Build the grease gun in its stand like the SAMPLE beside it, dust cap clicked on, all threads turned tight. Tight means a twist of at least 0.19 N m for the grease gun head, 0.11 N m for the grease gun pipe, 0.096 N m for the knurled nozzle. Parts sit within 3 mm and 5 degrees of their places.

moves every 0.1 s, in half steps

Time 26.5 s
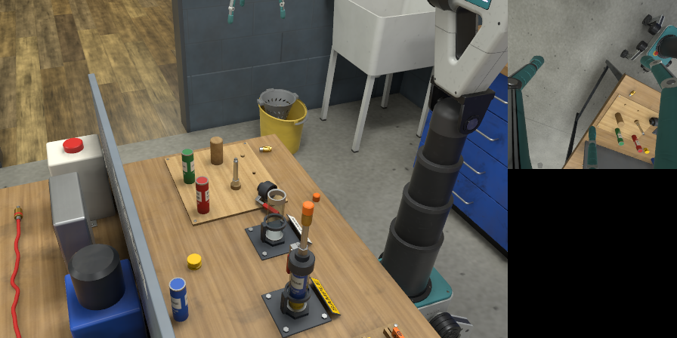C538 R502621617500600500533500406175t500404700i583548700m417548700e584561655

R502496498
R502498488t500506500i495497500m505497500
R501500474t500512500i490494500m510494500
R501504445t500512500i490494500m510494500
R498508414t500511500i491495500m509495500
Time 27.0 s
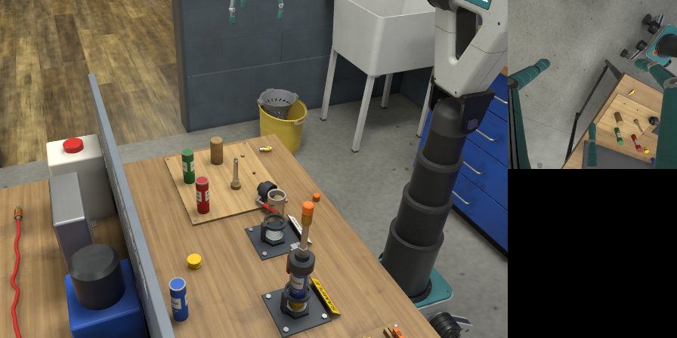C538 R502622613500600500533500406156t500416700i573542700m427542700e582563655

R497512387t500511500i490495500m510495500
R495514368t500511500i491495500m509495500
R495514362t500511500i491495500m509495500
R495514360t500511500i491494500m509494500e402590440
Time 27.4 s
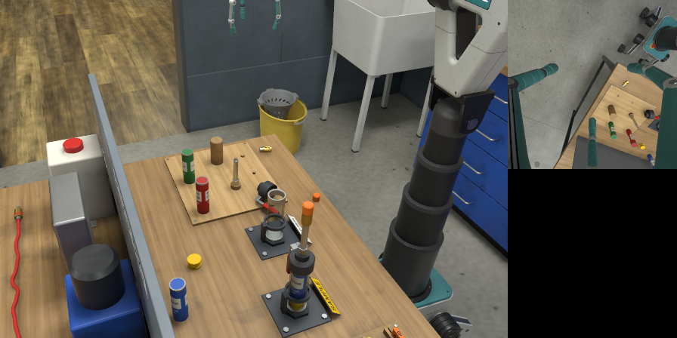C538 R501624594500600500533500406129t500430700i562536700m438536700e568579649

R497514360t500511500i491494500m509494500e411562438
R497514360t500511500i490494500m510494500e417532437
R497514358t500511500i490495500m510495500e418512433
R497514358t500511500i490495500m510495500e424498435
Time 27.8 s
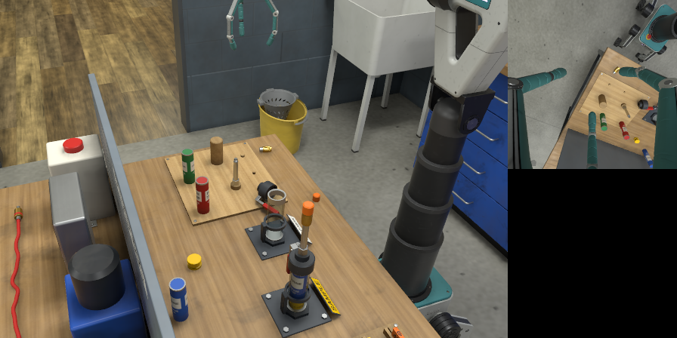C538 R499627571500600500533500406099t500445700i549528700m451528700e552588638

R497514360t500512500i490494500m510494500e426484433
R497514360t500512500i490494500m510494500e431474432
R497516360t500512500i490494500m510494500e432464426
R497514360t500512500i489494500m511494500e435468423
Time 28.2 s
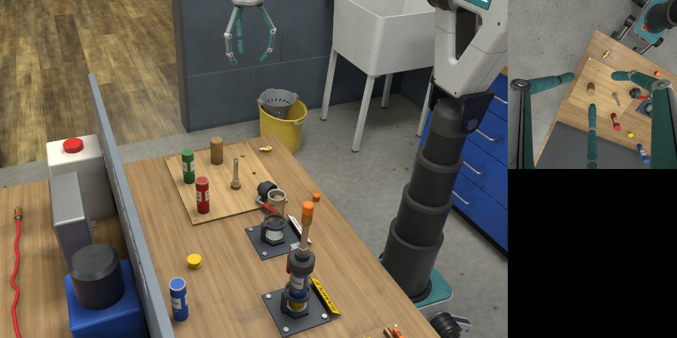C538 R498630549500600501533500406069t500461700i536521700m464521700e539585625

R497514360t500506500i489494500m511494500e438472417
R497514362t500506500i495497500m505497500e440482407
R497514362t500504500i495497500m505497500e444492400
R497516362t500510498i490494497m510494497e449504395
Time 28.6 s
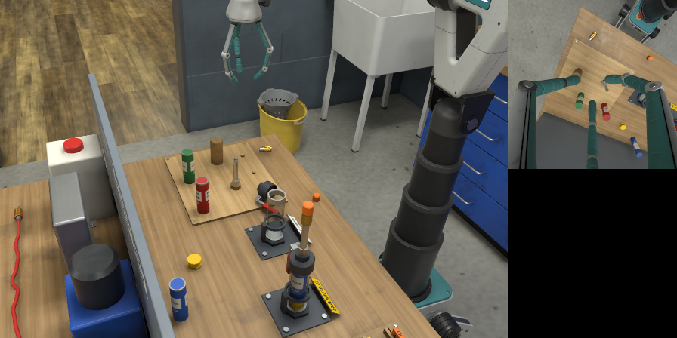C538 R497633526501600501533500406048t500471700i527516700m473516700e528581609

R496516364t500501500i498499500m502499500e455508394
R497514369
R497512387i504502501
R500508412t500499500
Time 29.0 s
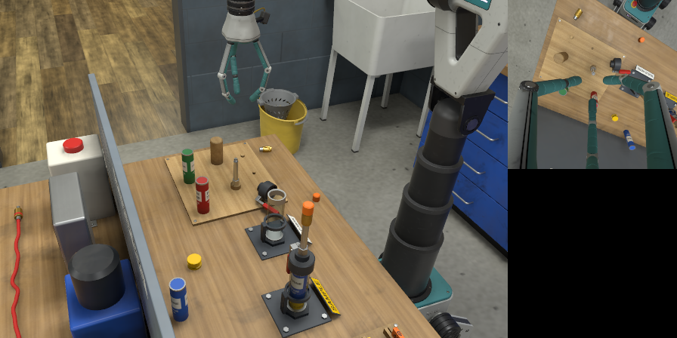C538 R496635505501600501533500406043t500472700i524514700m476514700e521582590

R501504445
hold
hold
hold
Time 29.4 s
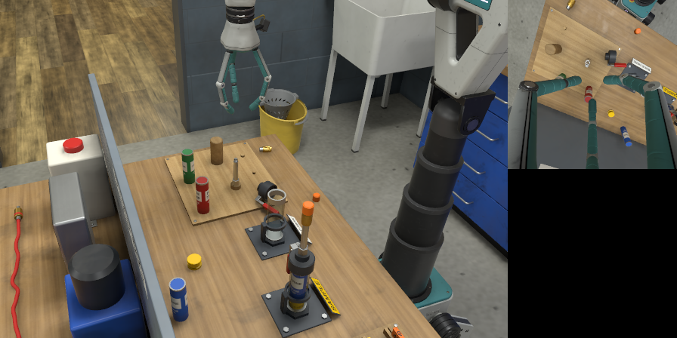C538 R496636498500600500533500406044t500472700i525514699m475514700e519582584

hold
hold
hold
R507496497
hold
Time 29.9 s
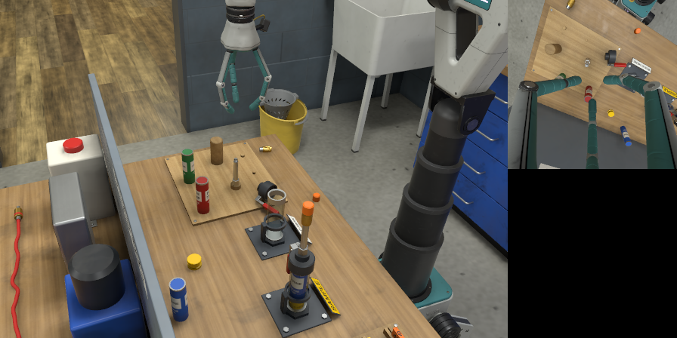C538 R496636498500600500533500406044t500472700i525514699m475514700e519582584

hold
hold
hold
Re501488506
R503496497e500468508
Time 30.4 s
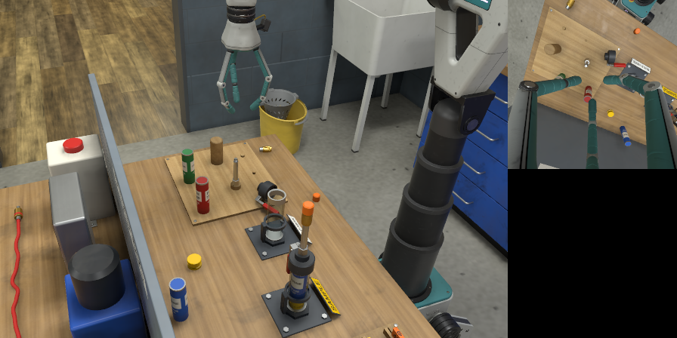C538 R496636498500600500533500406044t500472700i525514699m475514700e519582584

Re501442515
Re503432515
hold
R502498500
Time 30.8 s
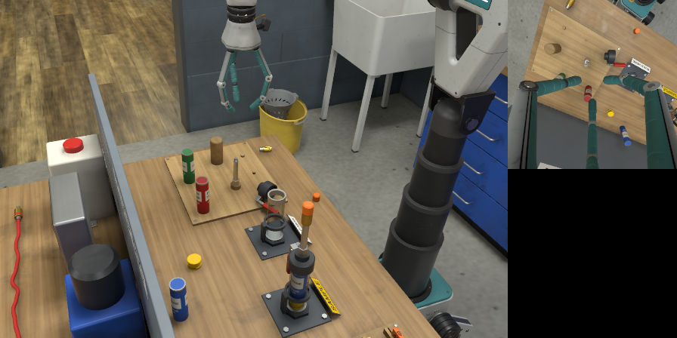C538 R496636497500600500533500406044t500472700i525514699m475514700e519573585

hold
hold
hold
B500501500
B503509502
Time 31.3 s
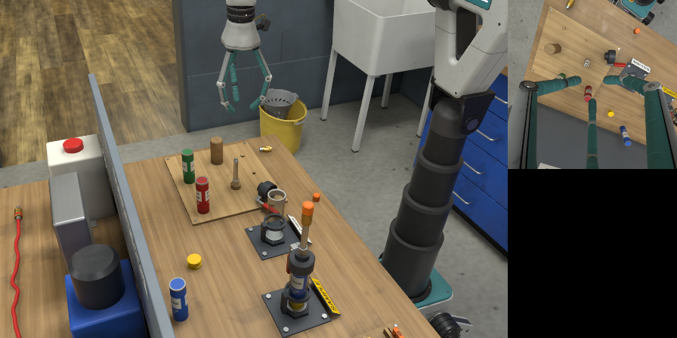C538 R496636497500600500533500406044t500472700i525514699m475514700e519573585

B508522504
Re504470509 B513537507
Re504466511 B516550509
B518557511
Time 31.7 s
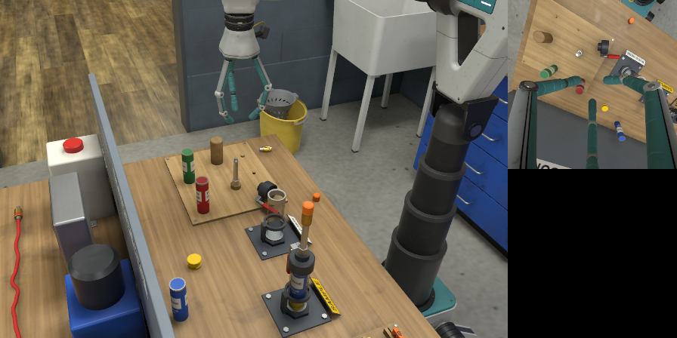C538 R496636483500600499535499406044t500472700i525514699m475514700e518571568

B519559511
B519555511
B517546509
B512534507
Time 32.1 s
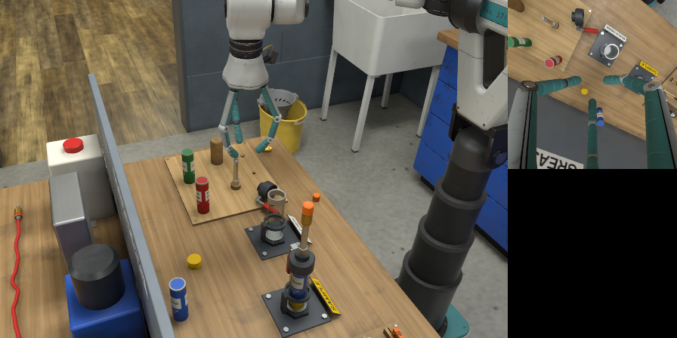C538 R499636450500600501538501407044t500472700i525514699m475514700e517568541

B507520505
hold
hold
hold
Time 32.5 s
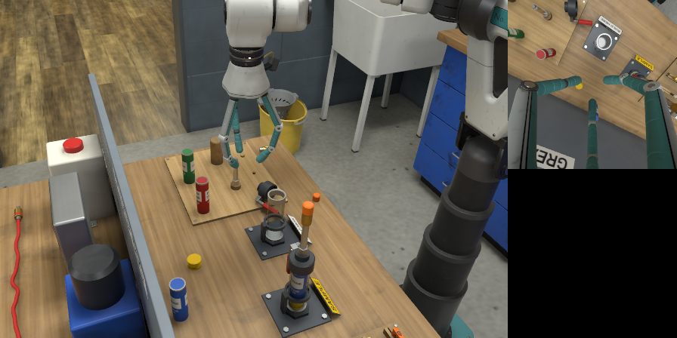C538 R499636445500600500539500408044t500472700i525514699m475514700e517569537

hold
hold
hold
hold
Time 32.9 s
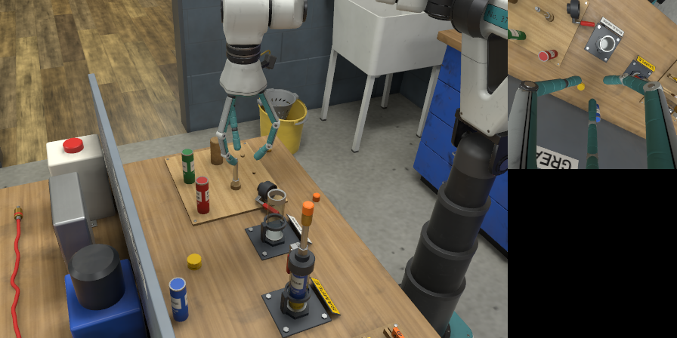C538 R498636447500600500539500408044t500472700i525514699m475514700e517569536

hold
hold
hold
R497512497500508500500 B500500500
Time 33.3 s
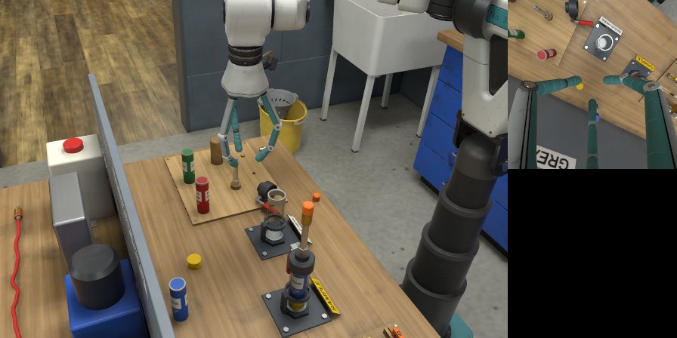C538 R499636446500600500539500408044t500472700i525514699m475514700e517568535

R489528494500518500500
R477560485500534500500
R462584478500550500500
R449604473502562502500
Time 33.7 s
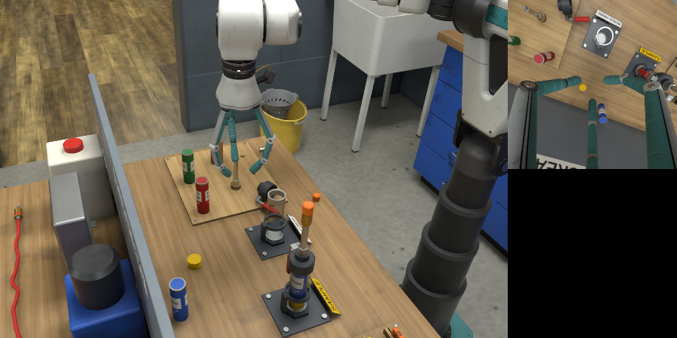C538 R495644444501600500524500403044t500472700i525514699m475514700e517573533

R441614471502570502500
R437618468502572502500e498556451
R437620470500570502500e501556449
R437620470500568502500
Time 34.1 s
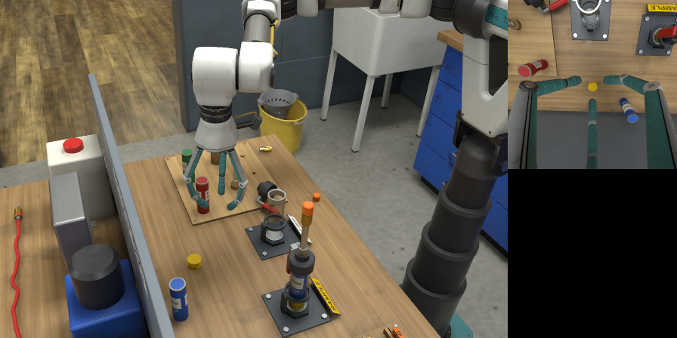C538 R485663439501600501484501401044t500472700i525514699m475514700e516582524

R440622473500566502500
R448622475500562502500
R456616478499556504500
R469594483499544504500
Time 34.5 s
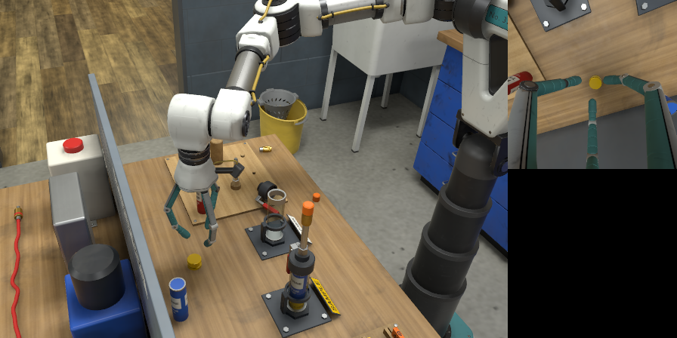C538 R475683435501600501450501413044t500472700i525514699m475514700e518593514

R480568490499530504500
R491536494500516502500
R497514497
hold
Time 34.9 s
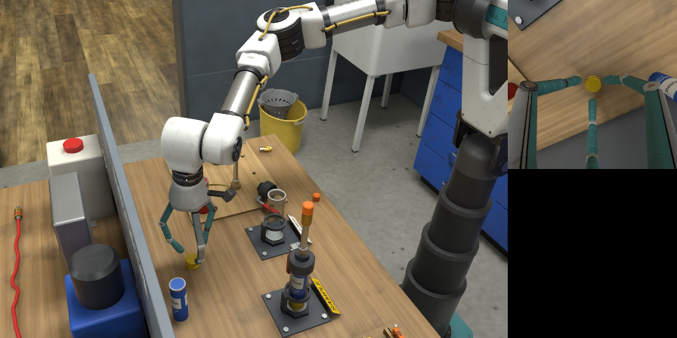C538 R472692434500600501439501421044t500472700i525514699m475514700e519598510

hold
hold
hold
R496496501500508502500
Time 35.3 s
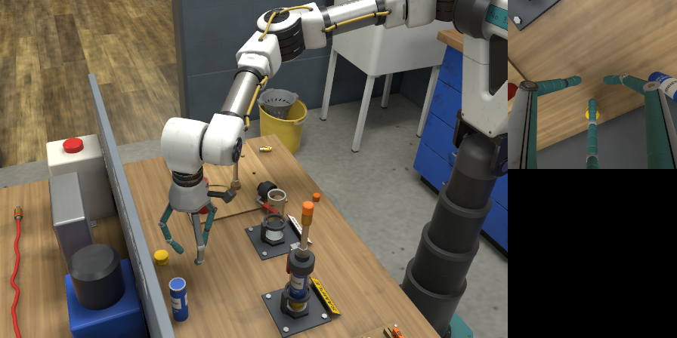C538 R472692433500600501439501421044t500472700i525514699m475514700e519598509

R485492503497520503500e498496500
R464486507494540507500e497492503
R445482511494560511500
R432486514491572512500
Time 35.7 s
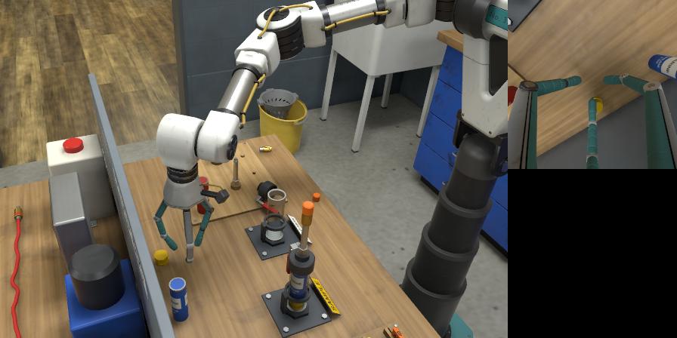C538 R468692434498600499429498430044t500472700i525514699m475514700e519597510

R430494514489574514500
R442502512489562512500
R461508508492544509500
R479506504495526505500
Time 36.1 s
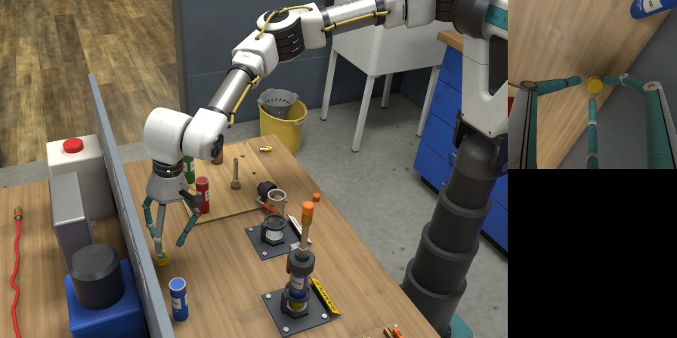C538 R456691436490599496407489465044t500472700i525514699m475514700e519598510

hold
hold
hold
hold
R502506500
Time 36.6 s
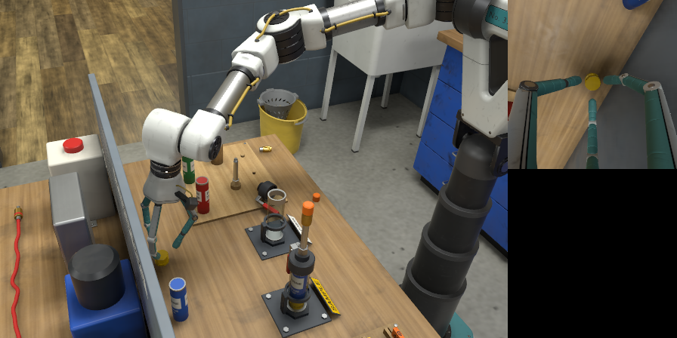C538 R455692436489599495405488470044t500472700i525514699m475514700e519599510

R502516498
R500530498500498500500
R498538498
R498536498
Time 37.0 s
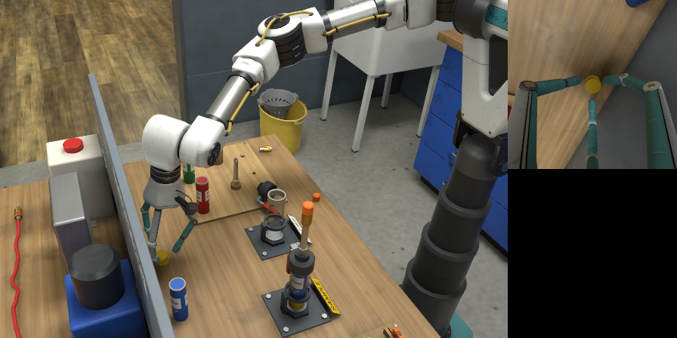C538 R454696436489599495406488470044t500472700i525514699m475514700e520601508

R500526498
hold
hold
hold
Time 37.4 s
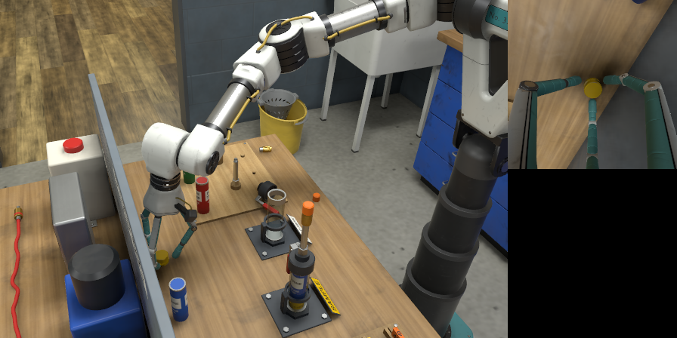C538 R454700436489599495406488469044t500472700i525514699m475514700e521603507

hold
Rt500506500i495497500m505497500
Rt500510500i491495500
Rt500505500i496498500m505497500
Rt500504500i496498500m505497500
Rt500504499i496498499m505497499
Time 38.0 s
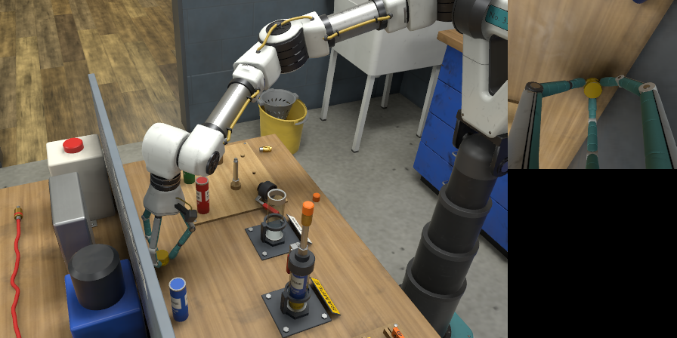C538 R454700436489599495406488469030t500479700i519511700m481511700e521603507

Rt500509497i490494496m510494496
Rt500512496i485491495m515491494
Rt500509497i488493496m512493495
R504494501m512493496
